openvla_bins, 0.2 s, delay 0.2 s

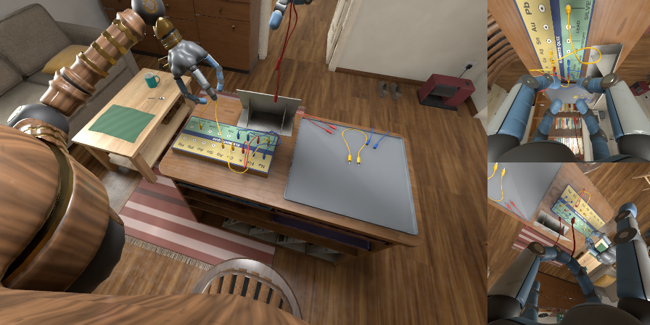R 108 -364 459, -19 47 86, -90 -44 4, 0, tips 0 -9 165, 124 0 174, 0 6 166, -116 0 177. L -118 -246 729, 49 60 63, -36 -52 78, 49, tips 0 35 179, 34 0 179, 0 -34 179, -34 1 179. Base. Camera 722, 0 -55 -83

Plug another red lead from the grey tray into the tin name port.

93 129 133 129 124 125 0 128 128 128 128 128 128 128 128 128 128 128 128 128 128 128 128 128 128 65 128 128 128 128 128 128 128 128 128 128 128 128 128 128 128
